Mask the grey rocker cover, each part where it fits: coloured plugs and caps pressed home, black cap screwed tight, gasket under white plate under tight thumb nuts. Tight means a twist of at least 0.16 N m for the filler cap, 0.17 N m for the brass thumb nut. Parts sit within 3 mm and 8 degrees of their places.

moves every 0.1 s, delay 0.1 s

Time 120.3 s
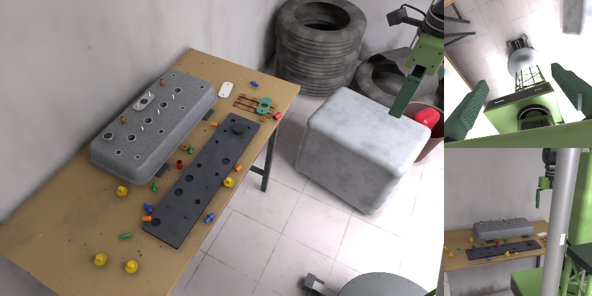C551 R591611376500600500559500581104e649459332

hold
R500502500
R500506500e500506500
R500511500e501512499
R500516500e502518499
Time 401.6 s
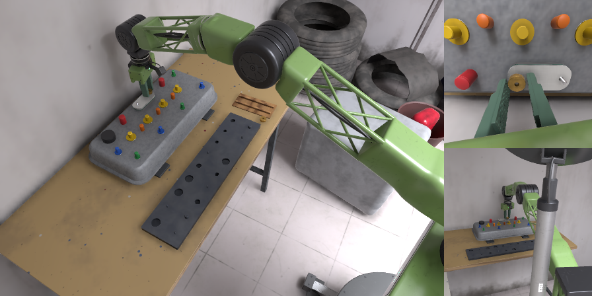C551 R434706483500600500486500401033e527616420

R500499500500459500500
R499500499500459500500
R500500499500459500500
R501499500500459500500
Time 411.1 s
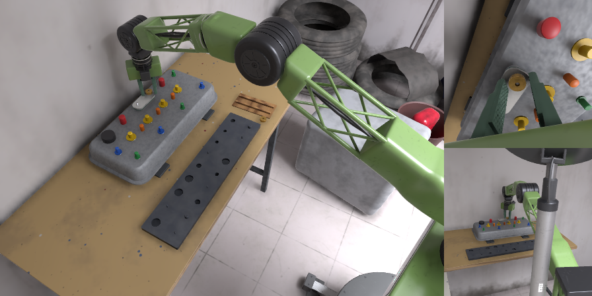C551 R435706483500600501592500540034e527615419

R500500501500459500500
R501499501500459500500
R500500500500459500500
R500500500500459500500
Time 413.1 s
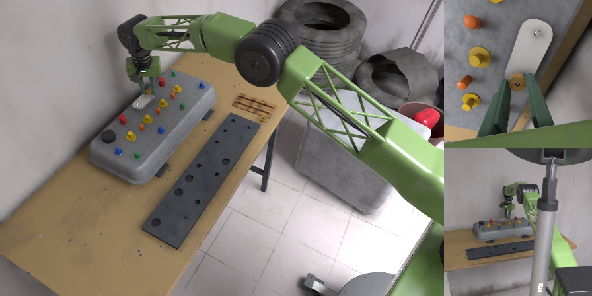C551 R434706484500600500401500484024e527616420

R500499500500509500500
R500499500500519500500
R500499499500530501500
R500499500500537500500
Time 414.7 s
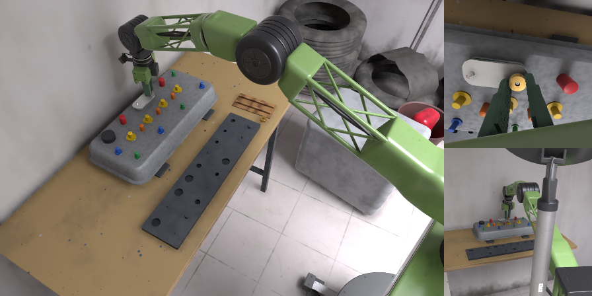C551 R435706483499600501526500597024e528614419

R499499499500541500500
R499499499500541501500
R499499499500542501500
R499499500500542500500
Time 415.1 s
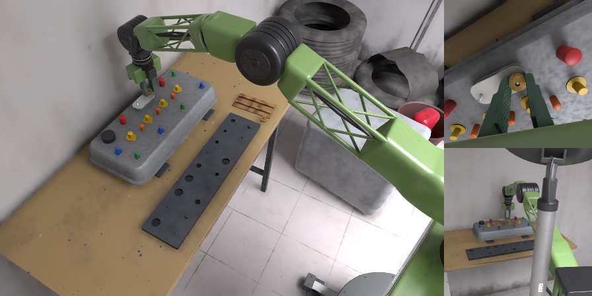C551 R435706483499600501577500564024e527614419

R499499500499541500500
R499499500499541501500
R499499500500541501500
R499499500500541501500
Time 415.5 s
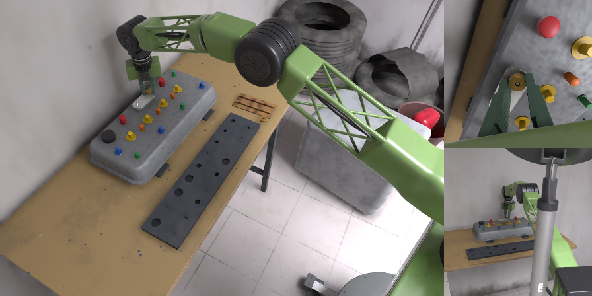C551 R434707483500600501600500508024e527615419

R499499500500541501500
R499499500500541500500
R499499500500542500500
R499499500500542501500
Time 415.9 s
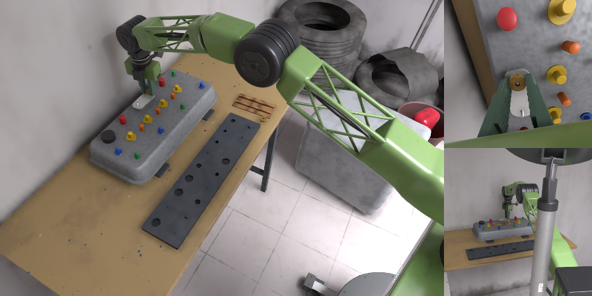C551 R434707483501600500586500450024e527616419

R499499500500541501500
R500499500500541500500
R500499500500541500500
R500499500500541500500
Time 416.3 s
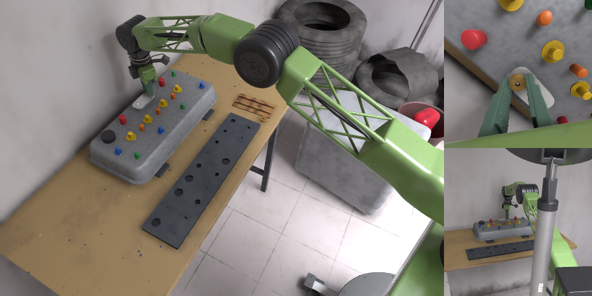C551 R434707483501600500542500409024e527617420

R500499500500541500500
R500499500500540500500
R500499500500534500500
R500499500500526500500
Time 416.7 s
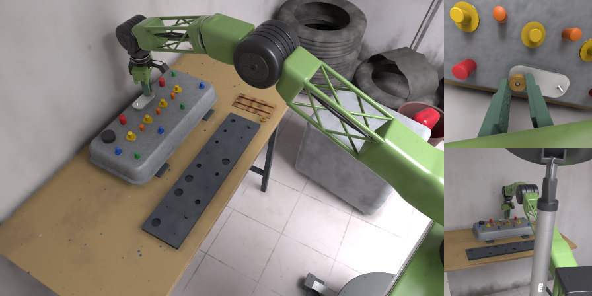C551 R434707483500600500484500401024e527617420

R500499500500514500500
hold
hold
R500499499500491500510
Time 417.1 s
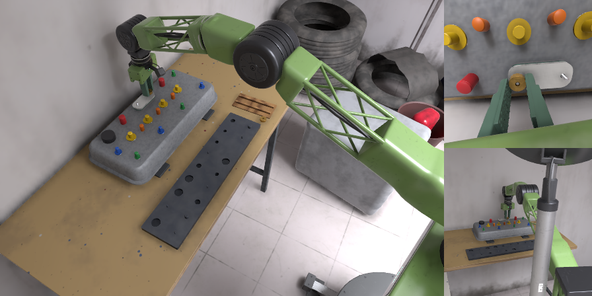C551 R434707483500600500467500406024e527617420

R500499499500480500500
R500499499500470500500
R500500500500463500500
R500500500500459500500
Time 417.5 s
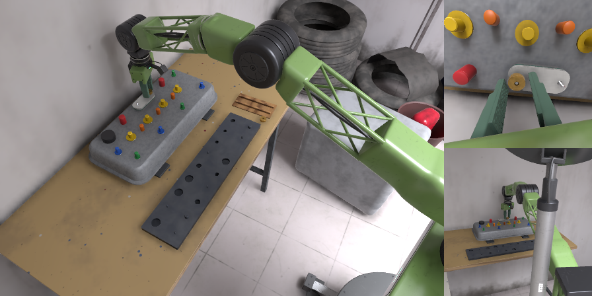C551 R434706483500600500499500400034e527617420

R500500500500459500500
R500500499500459500500
R501500499500459500500
R501500500500459500500
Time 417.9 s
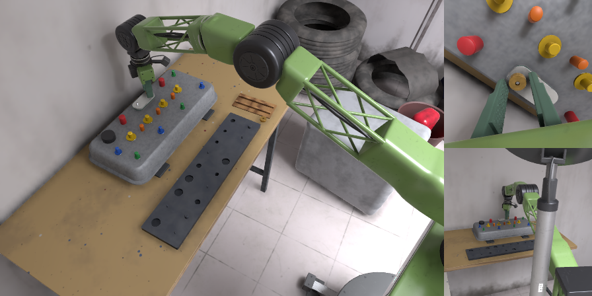C551 R434706483501600500557500418034e527616419

R500500500500459500500
R500501500500458500500
R501500500500458500500
R501500500500459500500
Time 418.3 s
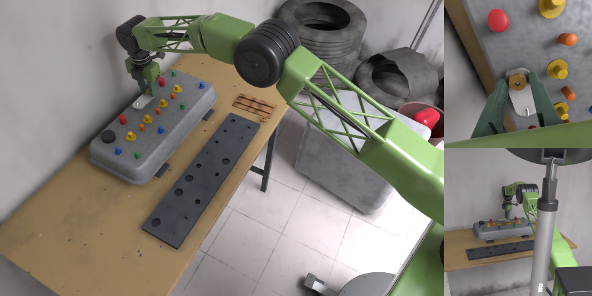C551 R434706483500600500594500466034e527615419

R501500500500459500500
R500500500500459500500
R501500500500459500500
R501501500500459500500
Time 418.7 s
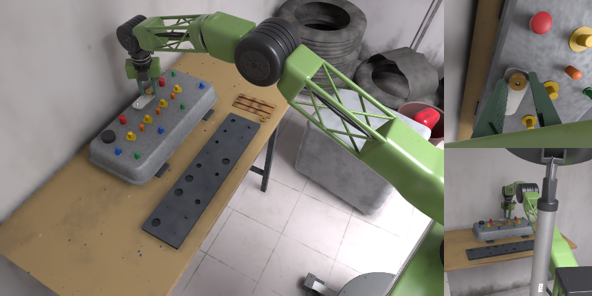C551 R434706483500600501597500526034e527615419

R501500500500459500500
R500500501500459500500
R500500501500459500500
R500500501500459500500
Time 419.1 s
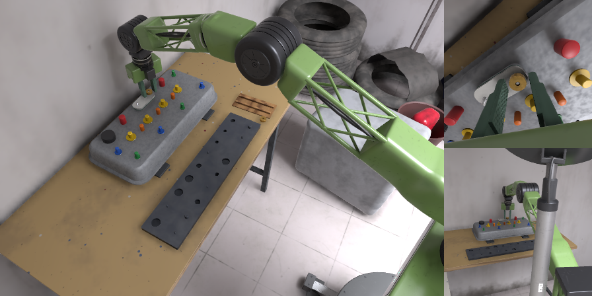C551 R435706483499600500564500576034e528615420

R500500500500459500500
R500500500500458500500
R500500500500458500500
R500501501500459500500
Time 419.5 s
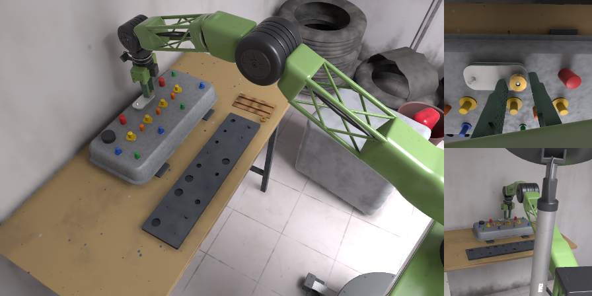C551 R435706483499600500508500600034e528615420

R500501501500459501500
R500500501500459501500
R500499500501459500500
R499500500501459500500
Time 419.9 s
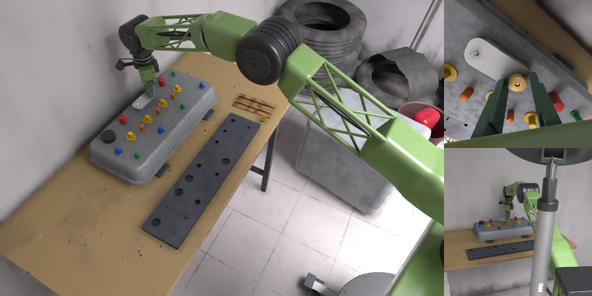C551 R435706484498600499450500587034e528615420

R499500500500459500500
R500500501500459500500
R500501500500459500500
R500500500501459500500
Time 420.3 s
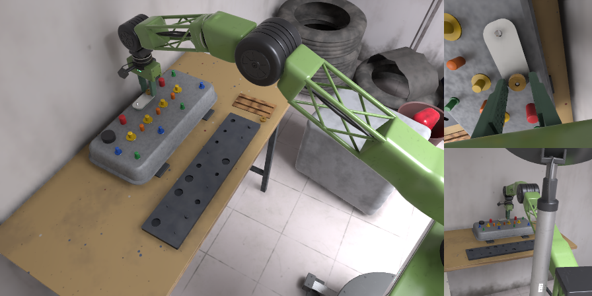C551 R435707484499600499409499542034e528616420

R499500500501460500480
R499500500500466500500
R500500500500475500500
R499500501500486500500
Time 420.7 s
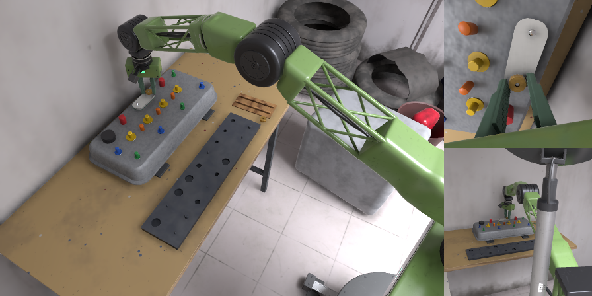C551 R434707483500600499401499490024e527616420

R499500501500497500500
R500500501500509500500
R500500501500519500500
R500500501500530500500
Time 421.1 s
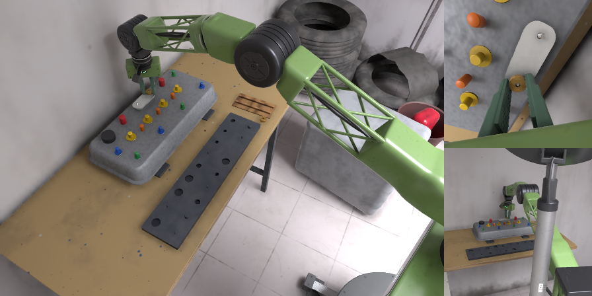C551 R434707483500600499400500491023e527616420

R500500501500538500500
R500500501500541500500
R500500501500542500500
R501500500500543500500
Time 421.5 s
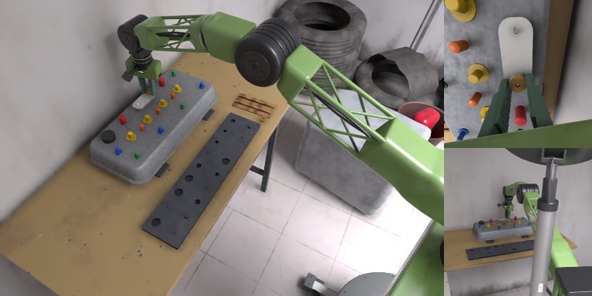C551 R434707483499600499410500543023e527616420

R501500500500543500500
R501500500500542500500
R501500500500542500500
R501500500500542500500
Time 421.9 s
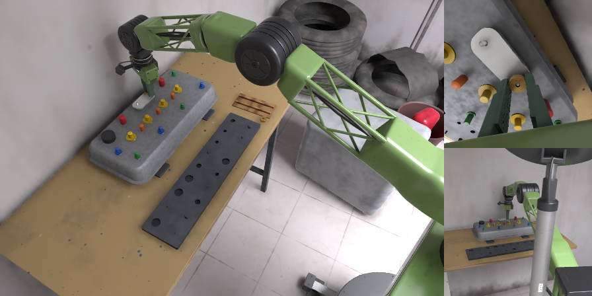C551 R435707483499600500452499587023e528615420

R501500500500542500500
R501499499499542500500
R501499499499542500500
R501499499500542500500
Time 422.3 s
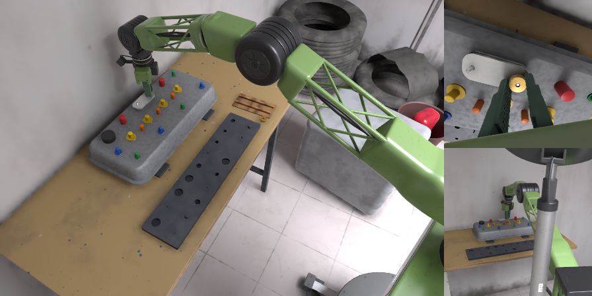C551 R435707483499600501511500599023e528614420

R501499499499542500500
R500499499499542500500
R500499499499542500500
R500499499499542500500
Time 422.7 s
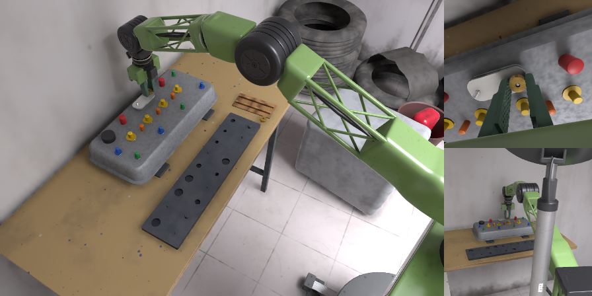C551 R435707483499600501566500575023e527615419

R500499499500541500500
R500499499500541501500
R500499499499541501500
R500499499499541500500
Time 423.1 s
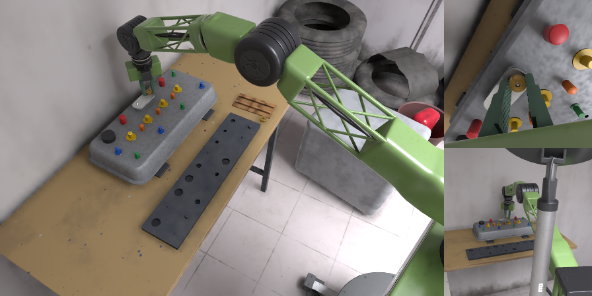C551 R434707483500600501597500523023e527615419

R499499499499542500500
R499499499500542500500
R499499499500541500500
R499499499500541500500
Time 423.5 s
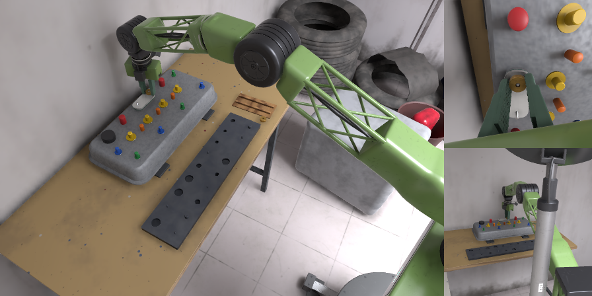C551 R434707483500600501593500463023e527616419

R499499499500541501500
R499499500500541501500
R499499500500541500500
R499499500500541500500
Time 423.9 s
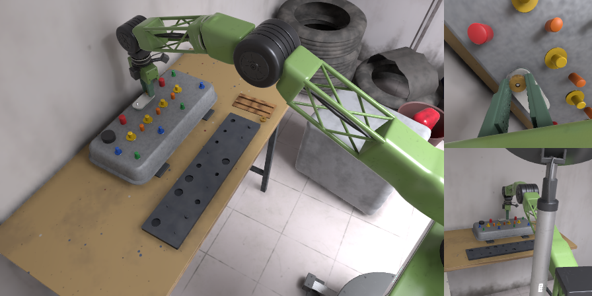C551 R434707483501600500555500417023e527616420

R498499500500542501500
R498499500500542501500
R499499500500540501500
R499499500500533501500
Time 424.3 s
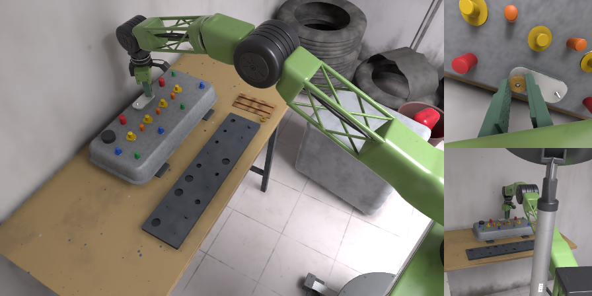C551 R434707483501600500497500400023e527617420

R499499500500525501500
R498499500500514501500
hold
hold
